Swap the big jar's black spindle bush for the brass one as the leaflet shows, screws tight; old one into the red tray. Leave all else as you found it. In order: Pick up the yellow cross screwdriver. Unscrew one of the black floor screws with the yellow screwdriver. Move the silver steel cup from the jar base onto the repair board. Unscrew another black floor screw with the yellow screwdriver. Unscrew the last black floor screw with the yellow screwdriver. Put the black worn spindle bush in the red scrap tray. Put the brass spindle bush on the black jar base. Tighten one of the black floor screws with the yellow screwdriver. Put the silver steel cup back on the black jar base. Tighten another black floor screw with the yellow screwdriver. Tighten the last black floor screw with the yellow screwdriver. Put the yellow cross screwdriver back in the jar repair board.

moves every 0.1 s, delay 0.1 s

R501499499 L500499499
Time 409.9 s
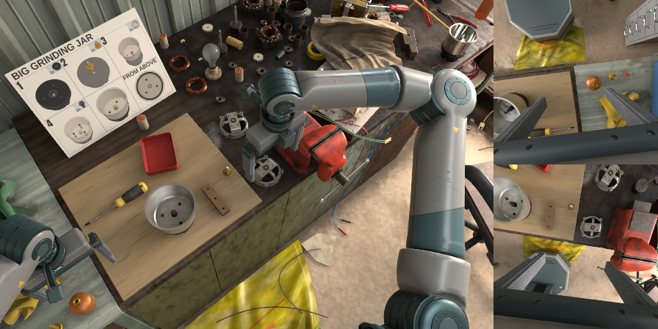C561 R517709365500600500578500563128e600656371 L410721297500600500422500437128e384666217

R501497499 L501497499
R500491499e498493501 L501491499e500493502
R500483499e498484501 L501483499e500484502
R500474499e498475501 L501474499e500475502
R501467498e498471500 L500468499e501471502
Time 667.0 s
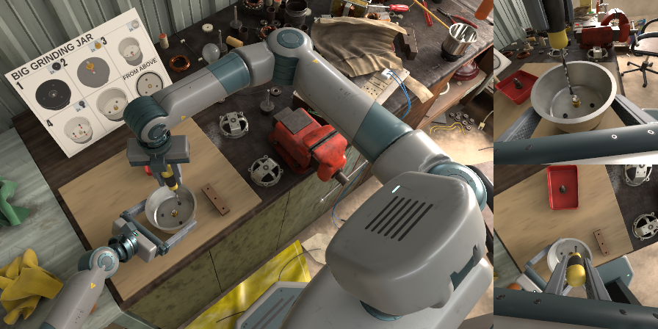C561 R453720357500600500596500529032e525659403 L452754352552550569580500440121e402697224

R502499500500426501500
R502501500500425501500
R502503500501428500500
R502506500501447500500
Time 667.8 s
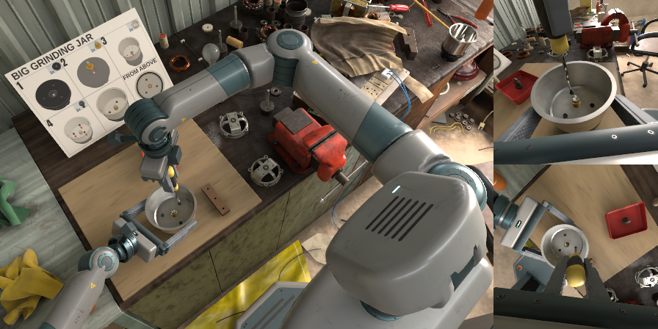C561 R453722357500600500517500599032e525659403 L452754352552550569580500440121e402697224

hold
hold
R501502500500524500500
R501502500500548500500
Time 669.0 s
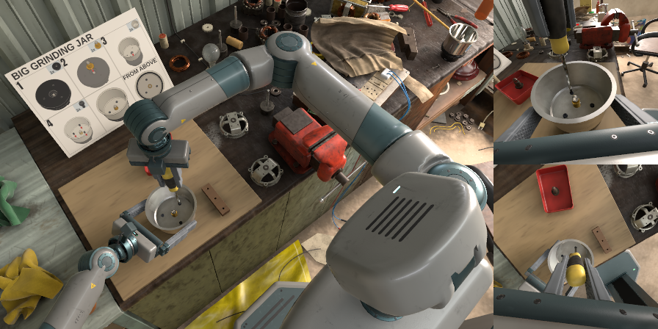C561 R453722357500600500597500474032e524661403 L452754352552550569580500440121e402697224

R502502500500576501500
R502502500500576501500
R501502501500576500500
R501502501500576500500e502502501
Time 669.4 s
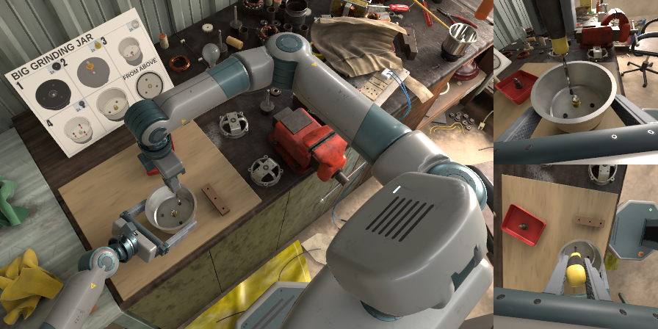C561 R453722357500600500544500410032e524662403 L452754352552550569580500440121e402697224

R501502501500576500500
R502502500500575500500
R502502500500575500500
R502502500500575500500
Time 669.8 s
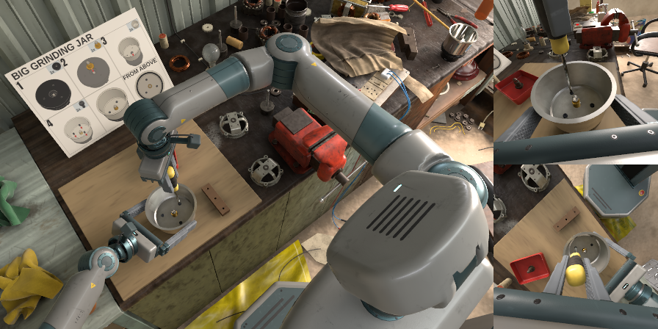C561 R453722357500600500461500408032e524662403 L452754352552550569580500440121e402697224

R502502500500576500500
R502502500500576500500
R502502500500576500500
R502502500500576500500
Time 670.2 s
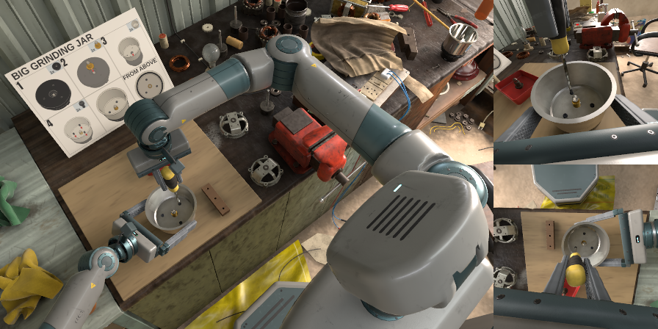C561 R453722357500600500402500479032e524663403 L452754352552550569580500440121e402697224

R502502500500573500500
R502501500500554500500
R502499500500529500500
R502496500500492500500
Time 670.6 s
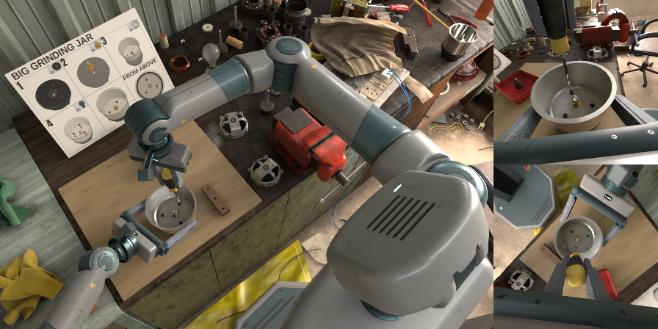C561 R453722357500600500406500533032e524664403 L452754352552550569580500440121e402697224

R501492500500461501500
R501491500500439501500
R501493500500430500500
R502497500500427500500
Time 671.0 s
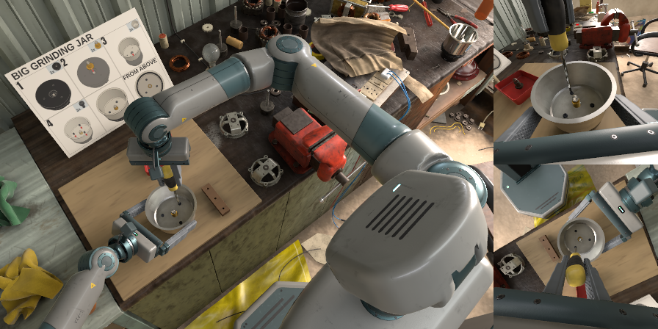C561 R453721357500600500402500478032e525662403 L452754352552550569580500440121e402697224

R502498500500426500500
R502499500500426501500
R501499500500426501500
R501499499500426501500
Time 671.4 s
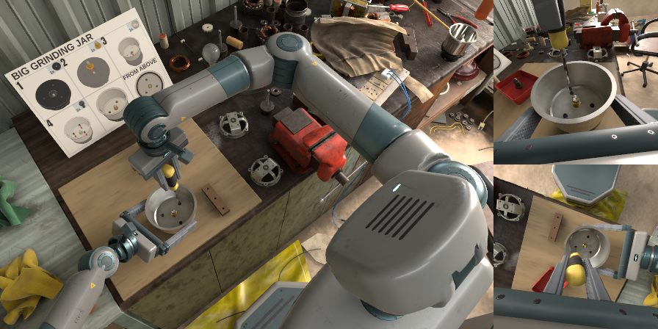C561 R453720357500600500452500412032e525661403 L452754352552550569580500440121e402697224

R501499499500425500500
R502499499500425500500
R502499500500425500500
R502498500500426501500
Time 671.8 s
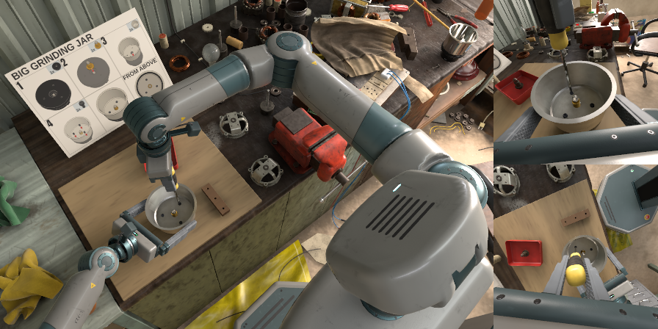C561 R453721357500600500544500410032e524660403 L452754352552550569580500440121e402697224

R501498500500426501500
R501498500500426501500
R502499500500426500500
R502499500500426500500
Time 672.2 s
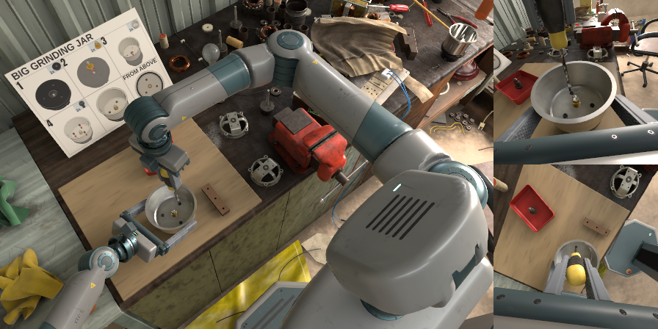C561 R453720357500600500593500464032e525660403 L452754352552550569580500440121e402697224

R502499500500426500500
R502499500500425500500
R502499500501425500500
R502499499501425501500
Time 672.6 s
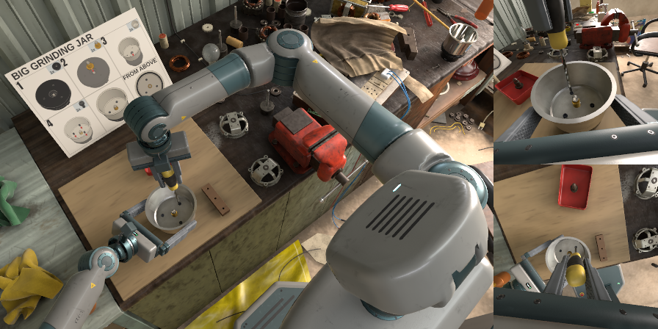C561 R453720357500600500583500556032e525659403 L452754352552550569580500440121e402697224

R501501499500426501500
R501503500500427500500
R501505500500445500500
R502506500
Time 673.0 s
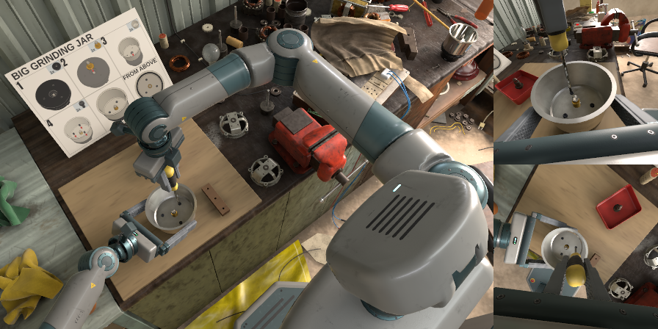C561 R453722357500600500528500596032e525659403 L452754352552550569580500440121e402697224

R502505500500506500500
R502503499500538500500
R501502499500561500500
R501502499500571500500
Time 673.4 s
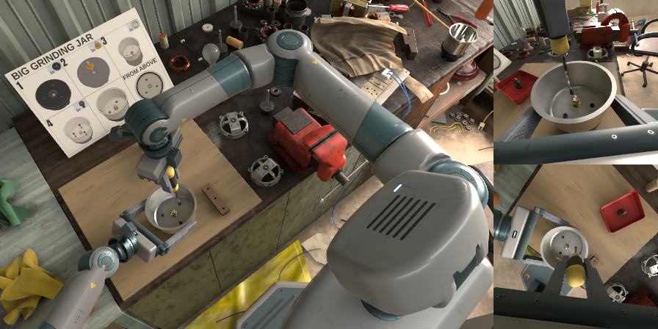C561 R453722357500600500550500586032e525660403 L452754352552550569580500440121e402697224

R501502500500574500500
R501502500500575500500
R501502500500576501500
R502502500500576501500
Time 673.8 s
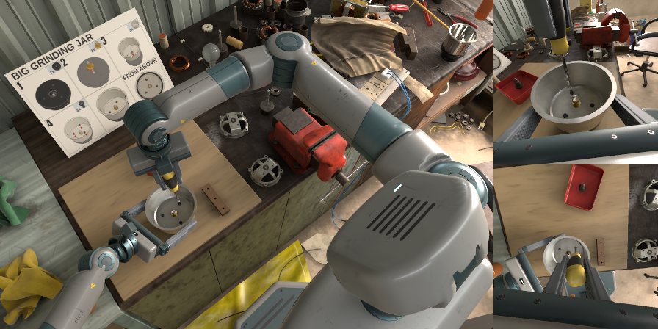C561 R453722357501600500598499520032e524661403 L452754352552550569580500440121e402697224

R502502500500576501500
R501502501499575501500
R501502501499575501500
R501502500500576500500
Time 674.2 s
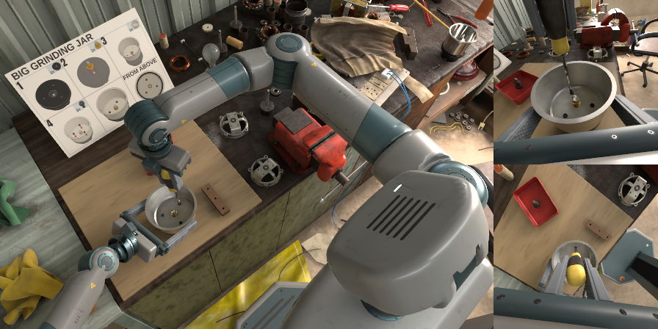C561 R453722357500600500580500439032e524662403 L452754352552550569580500440121e402697224

R501502500500576500500
R501502500500576500500
R502502500500576501500
R502502500500576501500
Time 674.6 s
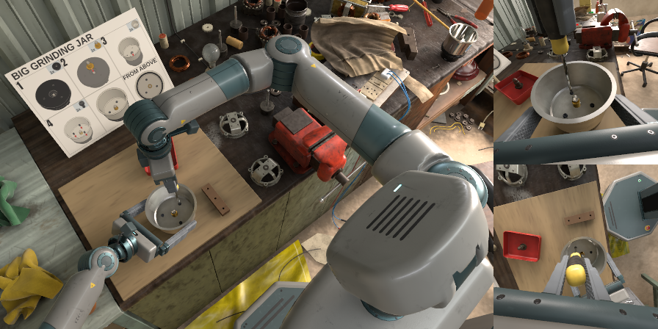C561 R453722357500600500497500400032e524663403 L452754352553550569579500439121e402697225

R502502501500577501500
R501502501500577500500
R501502501500575500500
R501502500500556500500
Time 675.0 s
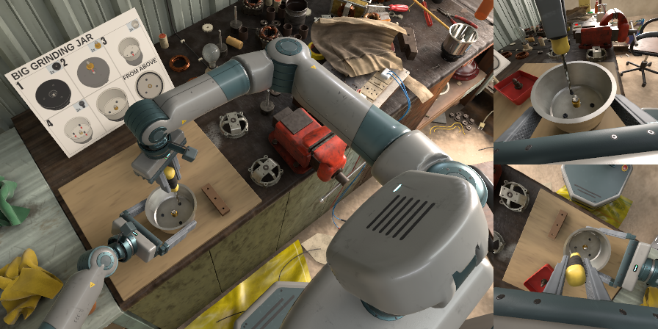C561 R453722357501600500424500435032e524665403 L452754352553550568579500439121e402697225

hold
R502502500500515501500
hold
hold
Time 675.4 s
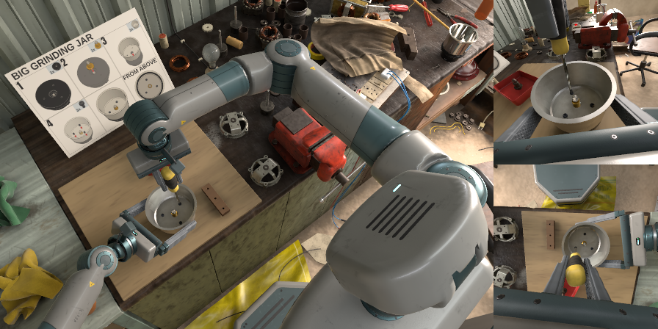C561 R453722357500600500414500448032e524665403 L452754352553550568579500438121e402697225

R501502501
hold
R501502501500511500500
R501502500500528500500
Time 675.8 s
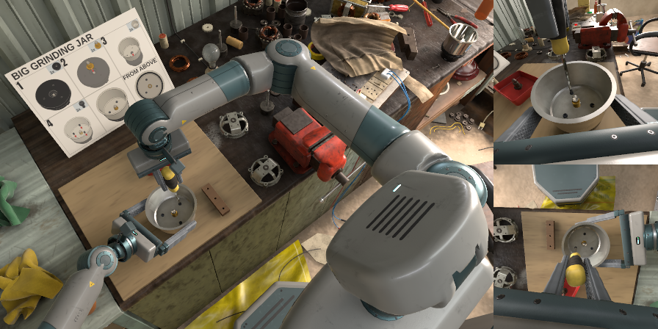C561 R453722357500600500413500450032e524665403 L452754352553550568579500438121e402697225

R501502500500545501500
R501502500500555501500
R502502501500550501500
R502502500499534501500
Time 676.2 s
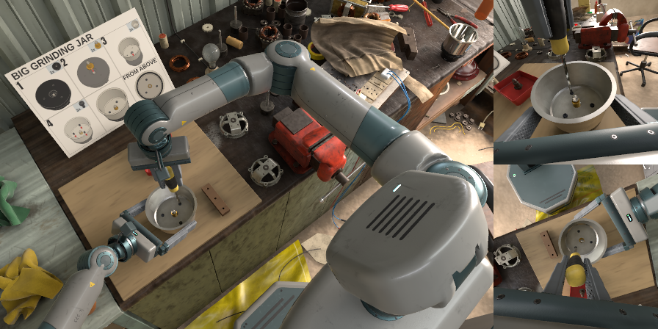C561 R453722357500600500400500498032e524667402 L452754352553550569579500439121e402697225

hold
R501502500
hold
hold
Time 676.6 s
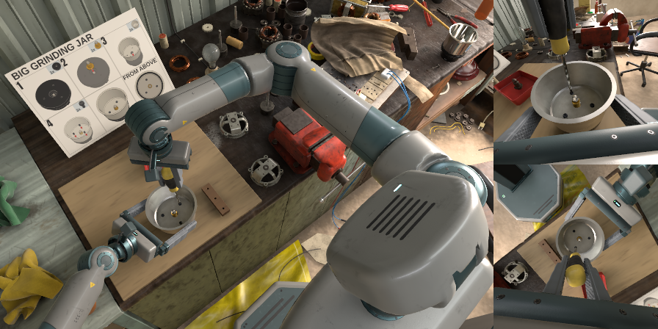C561 R453722357500600500401500511032e524667402 L452754351553550569579500439121e402697225

R501500500500497500500
R501499500500492500500
R501495500500491501500
R502492500500490501500
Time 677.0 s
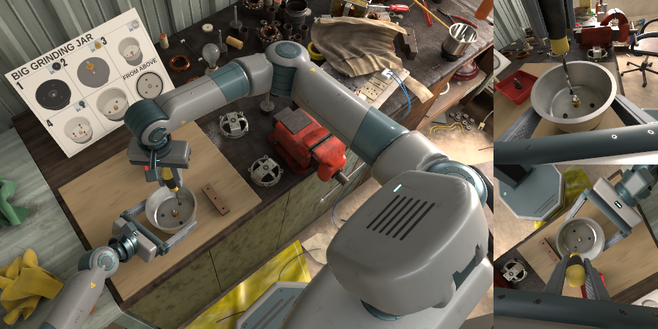C561 R453722357500600500400500504032e524667402 L452754352552550569580500440121e402697224

R502491500500474501500
R502494500500454500500
R501497500500438500500
R501498500500430500500
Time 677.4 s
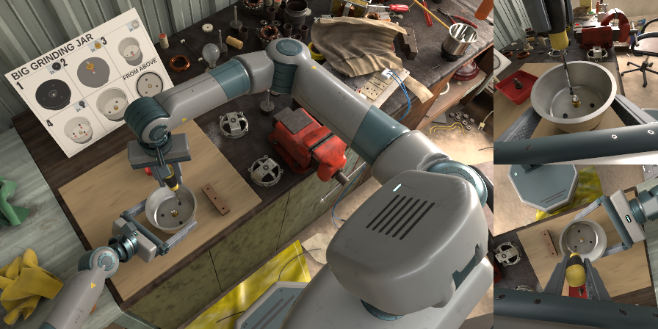C561 R453721357500600500407500463032e524665403 L452754352552550569580500440121e402697224

R501499500500428500500
R501499500500427501500
R501501499500427501500
R502503499500431501500
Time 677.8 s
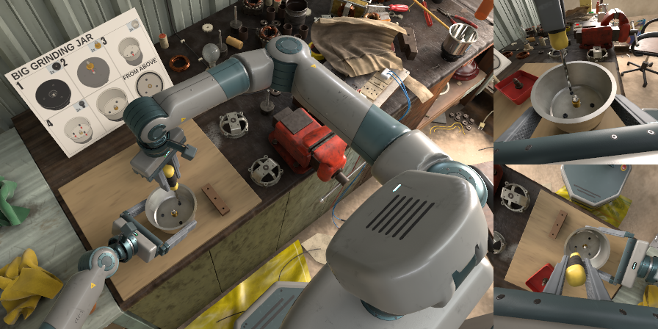C561 R453721357500600500474500403032e524663403 L452754352552550569580500440121e402697224

R502506499500450500500
R502506500500477500500
R501505500500513500500
R501502500500542500500
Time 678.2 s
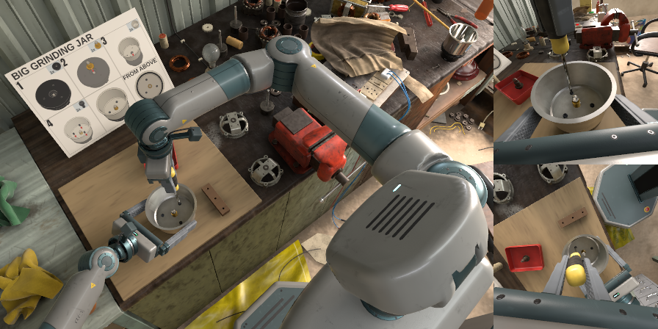C561 R453722357500600500494500400032e525664403 L452754352552550569580500440121e402697225

R502502500500561500500
R502502500500570500500
R502502501500574500500
R502501500499572500500
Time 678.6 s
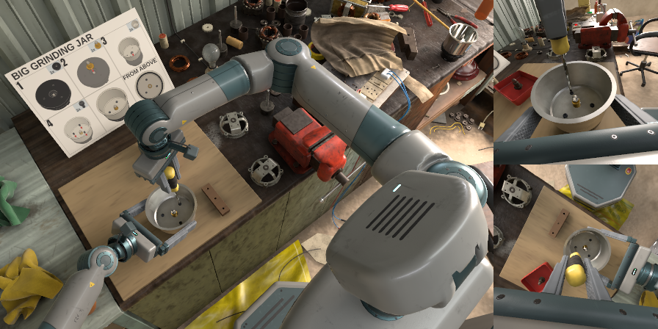C561 R453723357500600500435500424034e524665403 L452754351553550568579500438121e402697225

R501501500499553500500
hold
hold
hold
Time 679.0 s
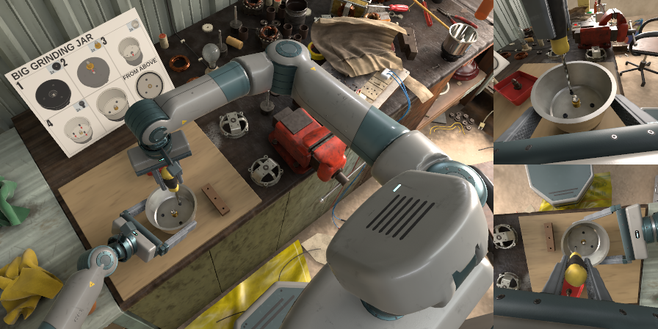C561 R453723357500600500409500458034e524666403 L452754351553550568579500438121e402697225

hold
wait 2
R502501500500495501500
R502501500500489501500
R502496500500488500500
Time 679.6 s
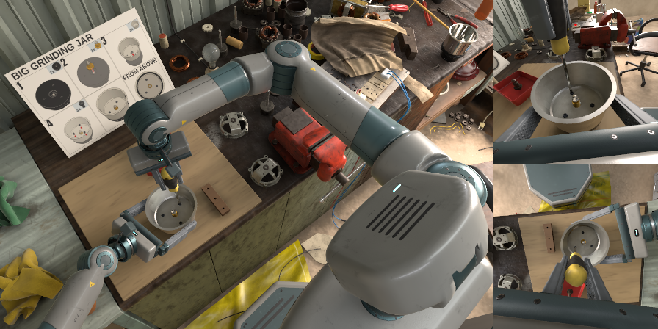C561 R453723357500600500411500455034e525666403 L452754351553550569580500439121e402697225

R501491500500491500500 L501499501500500500510
R501487500500490500500
R501485500500484500500 L501499499
R502481500500470500500 L500498497
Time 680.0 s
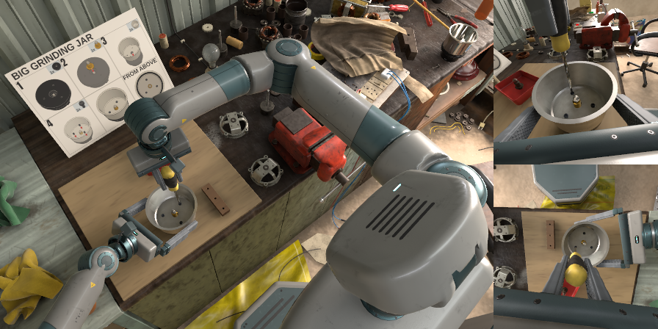C561 R453720357500600500417500444034e524664403 L452754352553550569579500439128e402697225

R502475499500457500500 L497495493
R501469499500447500500e499469500 L493491488e500498495
R501466499500441501500e499465500 L487485481e498489480
R501467499499439501500 L480478471
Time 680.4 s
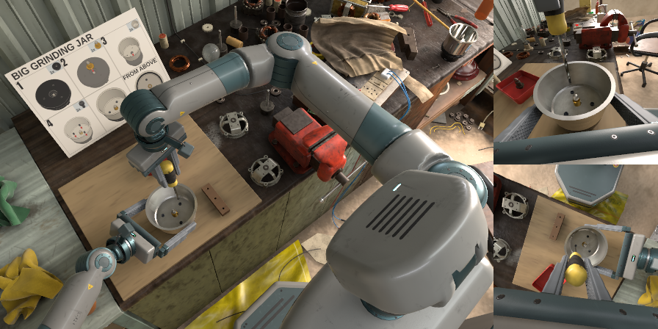C561 R453713357500600500451500413034e524656403 L450752349553550569580500439128e402695221

R501470498499438502500 L475469464
R499477496498439503500 L474458464
R498484494497440505500 L478448469
R497491492497441506500 L486439480500500500500
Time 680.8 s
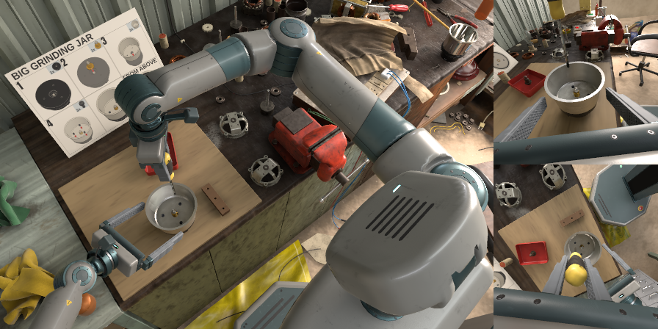C561 R453703356498600498519498402034e524651403 L442742338552550569580500440128e402687208

R496496490497442507500 L495435492500500500460
R495498489497443509500 L504443503500500500460
R495499489497443510500 L510455511500500500461
R495499489498443512500 L512471512
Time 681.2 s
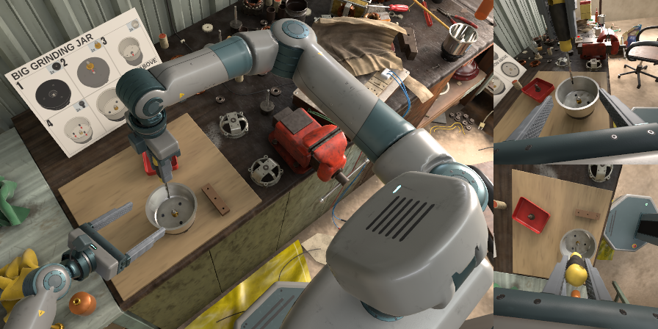C561 R451702353493599492576500435034e525654404 L440722336552550569580500440086e400678205

R495499488499443513500 L511482512
R494501487499444515500
R494504486499445516500
R492511484499446518500 L502498501
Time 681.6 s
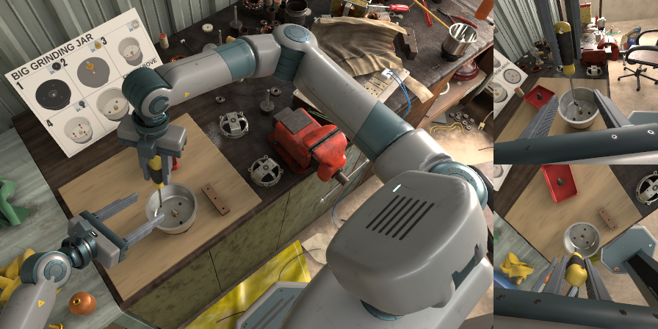C561 R449702349487598483599513494034e527659405 L443717339552550569580500440075e399677208

R491516482499447521500
R491519481499449523500
R491519481500453523500
R493516485501463520500
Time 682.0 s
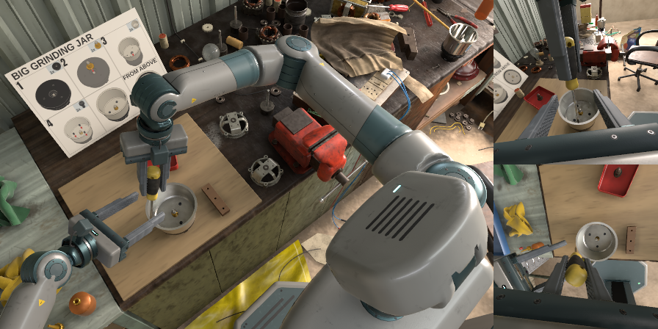C561 R445708343478593471580534550034e530670406 L443717339552550569580500440075e399677208

R495512489501473515500
R498506494500485509500
hold
R501499499500498502500
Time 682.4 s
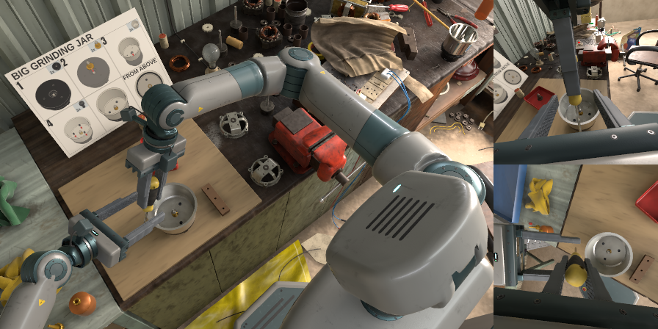C561 R443712340473589464555545570034e532676406 L443717339552550569580500440075e399677208

hold
hold
hold
L501499501500500500470
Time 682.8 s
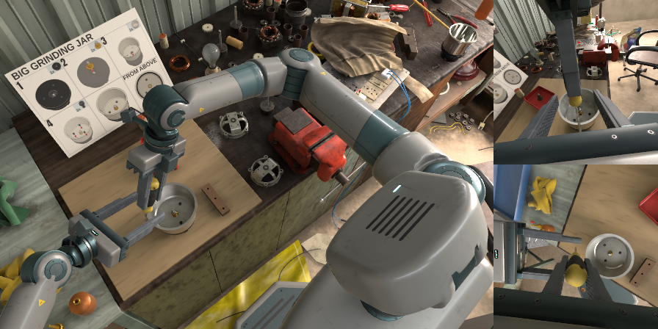C561 R443712339472589464554545571034e532676406 L443717339552550569580500440075e399677208

L501499501499500500460e498497504
L501499501499500500460
L501499500499500501460
L501498500500500501465
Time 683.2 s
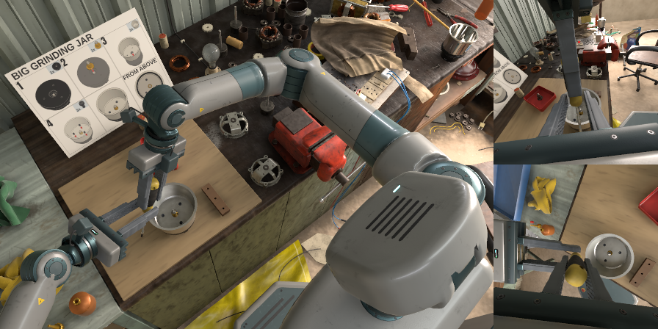C561 R443712339472589464554545571034e532676406 L442717340552551569580500440026e399676209

R502499499
L502499500500500500500
hold
hold
R501499500500499500536 L501499500
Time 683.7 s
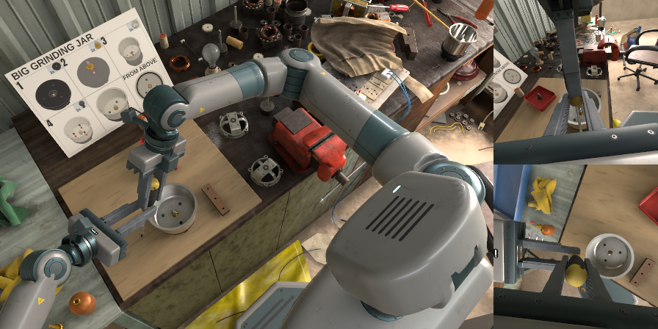C561 R443712339472589464554545571034e532676406 L443717339552551569580500440026e399676209

hold
hold
hold
R503496501
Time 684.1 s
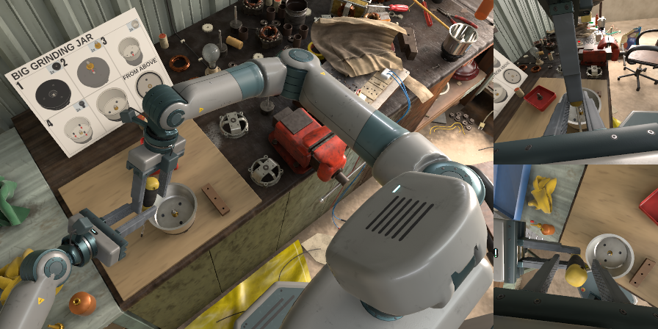C561 R443712339473589464554545571070e532676406 L442717339552551569580500440026e399676209

R504491503
R508480507
R511468512
R518462519501500499500
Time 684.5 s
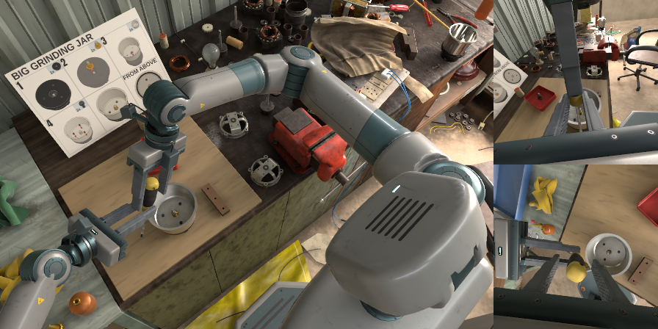C561 R445707341472589464554545571070e533673407 L442717339552551569580500440026e399676209

R526462524502500498500
R537468531504500497500 L500499502499500502500
R548478537507500495500 L496500505496501506500
R557487542509500493540 L489501510490502512500
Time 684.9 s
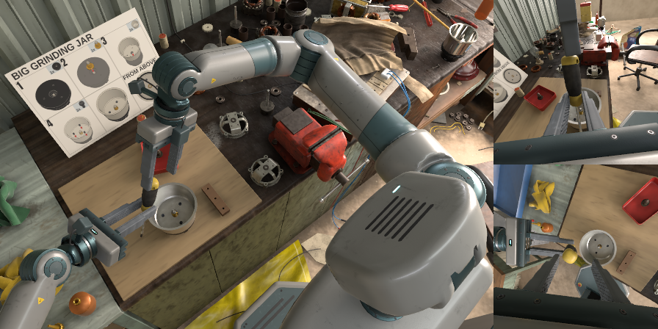C561 R455696351475591468555541573070e541665413 L442717340551552568580500440026e398676210

R563493545511500491540 L480502515484504518500
R566496547511500490540 L472504520478506524500
R567497547512500490523 L465505523475507528500
R567497548512500490500 L461510525473507529500
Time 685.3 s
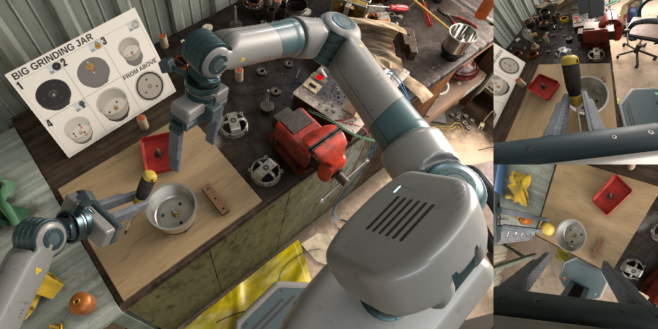C561 R478694368485597481559524577128e556659419 L432719347538579548574505433026e395668227

R568497547512500490500e553473513 L460518525474507528500e500470587
R566496546512500490500e555469511 L461531524475507525500e506478583
R564496545511500491500e558464508 L463543524477508522500
R555497538509500492500e548472504 L465551523479507519500
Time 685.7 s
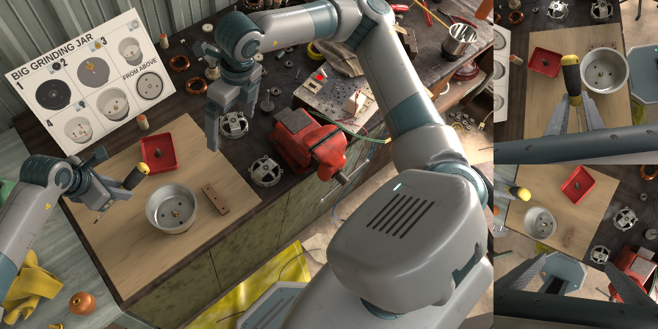C561 R497694381494600493560510579128e574650423 L421728354519595524567505426026e395660254

R543497529507500493500 L466554522481507517500
R528497518 L471547519484506515500
R515498509503500497500 L477537514488504512500
L485524508492503508500
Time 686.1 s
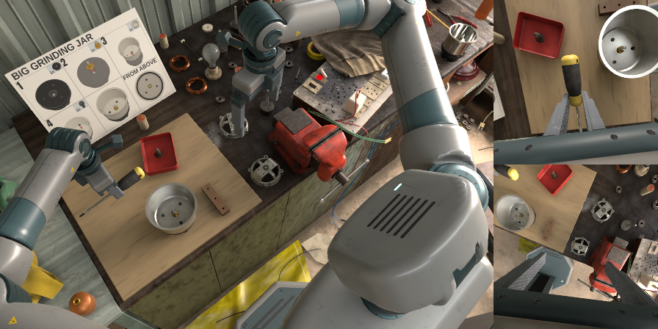C561 R508693390499600499561501580128e584645424 L411744361504600503561500421026e401663275

L493513503
hold
hold
hold
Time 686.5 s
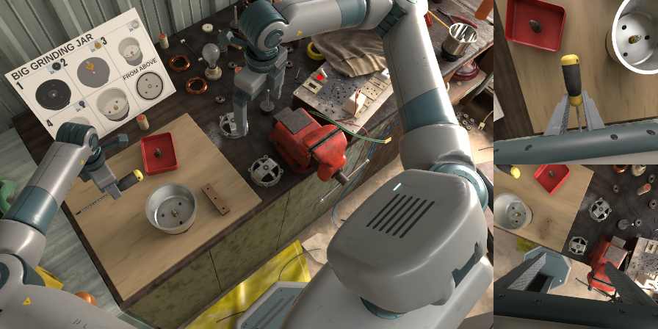C561 R509693390500600500561500579128e584645424 L409747362500600500560500420026e403664278

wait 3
R500499498 L500499498
hold
hold
R500499499
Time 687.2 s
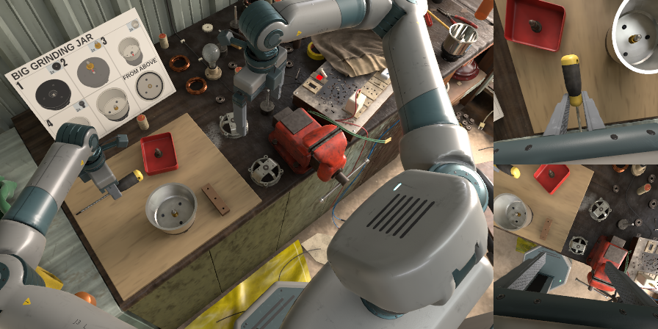C561 R508693390500600500561500579128e584645424 L408747362500600500560500420026e403664278

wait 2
L500504499
L500510499
L500521499
L500530499
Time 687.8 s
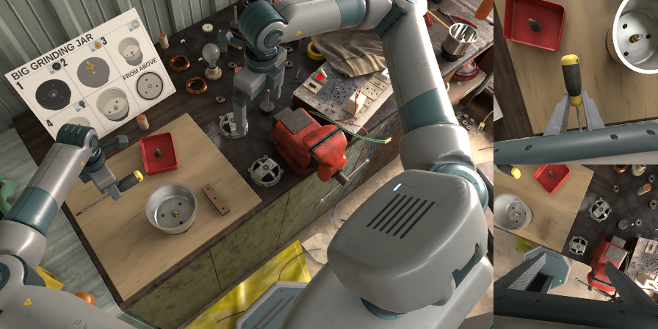C561 R508693390500600500561500579128e584645424 L408749362500600500560500420026e403666279

L501535499
L501535499
L501528499
L501521499
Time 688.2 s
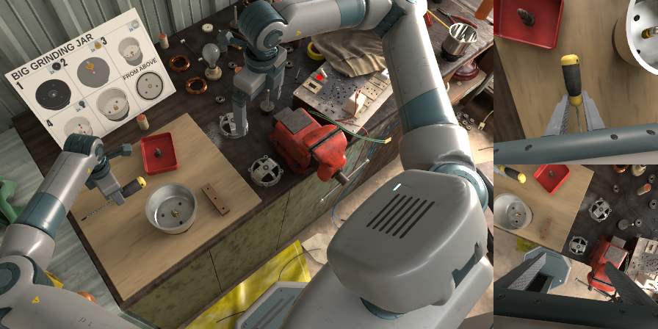C561 R508693390500600500561500579128e584645424 L408762362500600500560499420026e404672280

L500513499
L500508499
L500504499
L500503499500500501522
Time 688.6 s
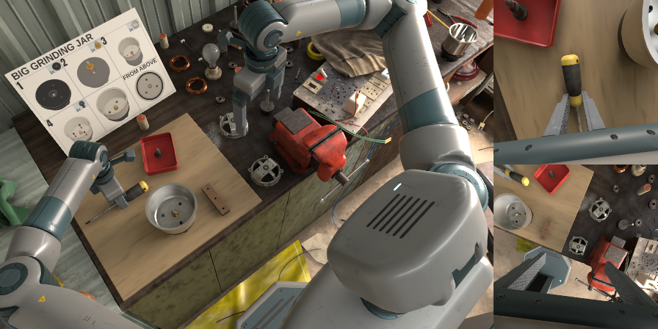C561 R508693390500600500561500579128e584645424 L408765362500600500560500420026e405674280

hold
hold
hold
hold
